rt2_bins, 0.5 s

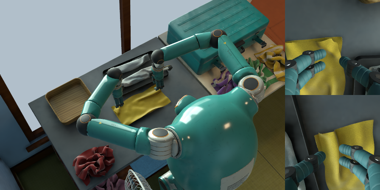R 445 -33 857, -3 1 -100, -99 15 3, 22, tips 0 -20 145, 12 19 147, -12 18 147. L 463 203 858, -2 1 -100, 99 -15 -3, 22, tips 0 20 146, 12 -18 147, -12 -19 147. Base. Camera -393 620 2466, 43 -29 -85, -53 -85 2

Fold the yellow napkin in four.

0 105 167 138 129 129 61 210 128 128 128 128 128 128 128 128 128 130 128 136 128 128 61 211 128 128 128 128 128 128 128 128 128 128 128 128
